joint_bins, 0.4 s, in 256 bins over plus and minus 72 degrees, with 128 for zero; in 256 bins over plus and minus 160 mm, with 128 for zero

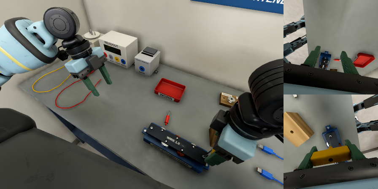R joints 129 35 -96 130 -79 84 -160, 348 -112 145, -1 1 -100, -96 29 2, 75. L joints 83 61 -44 117 101 -100 -47, 420 270 156, -7 -34 -94, 98 -18 -1, 56. Torso joints 427. Base. Camera 176 27 482, 60 23 -76, 36 -93 0

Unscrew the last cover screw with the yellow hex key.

133 128 123 129 129 124 206 148 128 128 128 128 128 128 128 130 129 128 128 128
